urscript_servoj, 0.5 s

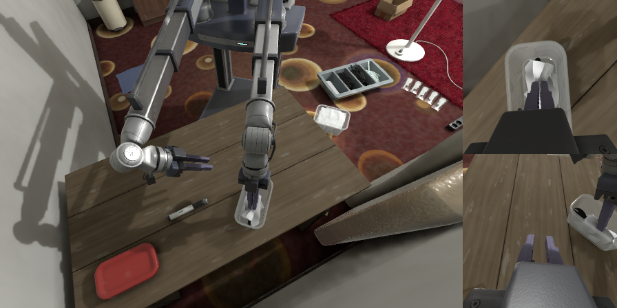R joints -13 207 224 43 -109 -111, 746 154 99, -47 55 -68, 75 66 2, 18. L joints 11 145 140 0 -68 -9, 811 323 42, 37 8 -93, 5 -100 -7, 3. Torso joints 498. Camera 1003 370 696, -45 -22 -86, -33 94 -7
servoj([-0.2333, 0.207, 0.224, 0.7585, -1.9090, -1.9349]) # right
rq_move(197) # right
servoj([0.1972, 0.145, 0.140, -0.0050, -1.1818, -0.1632]) # left
rq_move(247) # left
set_torso([0.498])

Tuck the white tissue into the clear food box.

servoj([0.1980, 0.145, 0.140, -0.0046, -1.1841, -0.1640]) # left
rq_move(205) # left
